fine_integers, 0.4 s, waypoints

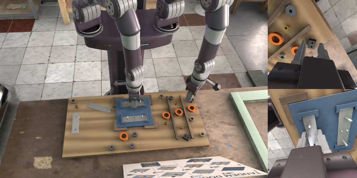R 355 2 40, 0 0 -100, 100 0 0, 29. L 344 294 52, 0 0 -100, -66 75 0, 35. Base. Camera 938 -75 899, -61 8 -79, 10 100 3
35527,151,4044,22175,22235,31,2905,34373,29423,5162,11165,-29342,62,3504,0,0,0

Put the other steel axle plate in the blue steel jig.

35530,100,4015,22178,22247,1,0,34412,29421,4912,11165,-29343,63,3504,-5,-1,1
